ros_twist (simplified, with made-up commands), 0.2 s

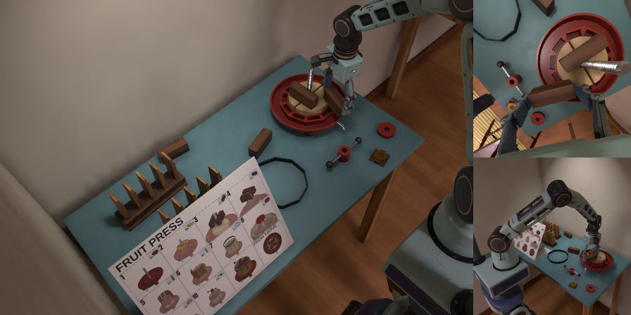R 535 -195 910, 0 2 -100, 96 -29 -1, 95. Base. Camera 6 577 1919, 47 -33 -82, -65 -75 -7

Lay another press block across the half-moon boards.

twist: {linear: {x: 0.240, y: -0.105, z: 0.041}, angular: {x: -0.01, y: -0.03, z: 0.80}}
gripper: {position: 0.086}
cmd_vel: {linear: {x: 0.000, y: 0.000}, angular: {z: 0.00}}
